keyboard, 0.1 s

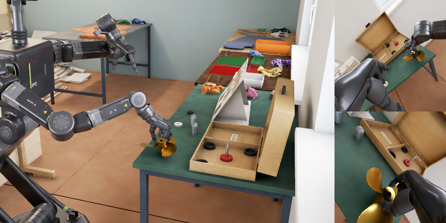R -13 691 1440, 0 100 0, 100 0 8, 19, tips 21 25 124, 19 72 126, 6 45 62, -10 43 56, -22 42 51. L -181 435 1655, 0 100 -1, -91 0 40, 71, tips 15 12 123, 15 -104 124, 6 -44 74, -10 -40 66, -21 -39 59. Base. Camera 1556, 1 36 93, 100 -2 0

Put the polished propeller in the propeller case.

R> a5 x15 B 5 2 -0.1
